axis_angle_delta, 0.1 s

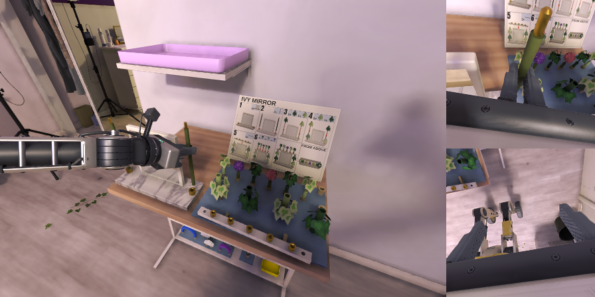R 387 -300 413, 0 0 -100, 0 -100 0, 110. L 499 279 205, 85 -28 -45, -32 -95 0, 10. Base. Head 21 35. Camera 122 32 516, 77 29 -57, 36 -93 0

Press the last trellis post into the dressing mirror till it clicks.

right position: 0.0 0.0 0.0
left position: -0.3 0.7 -1.2; rotation: 0.10 -0.39 0.92 0.4; gripper: 0.6
base: 0.0 0.0 0.0
head: -0.1 0.0
